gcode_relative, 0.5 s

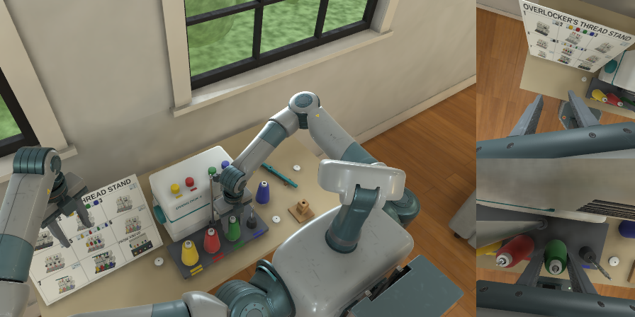R 448 17 99, 0 0 -100, 0 -100 0, 49. L 484 480 403, 0 0 -100, 41 -91 0, 58. Base. Camera -146 424 1204, 56 -40 -72, -56 -83 3

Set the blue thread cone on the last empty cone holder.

T1 G91 G1 X0.0 Y0.1 Z2.8 A0.0 B0.0 C0.0 S63.6
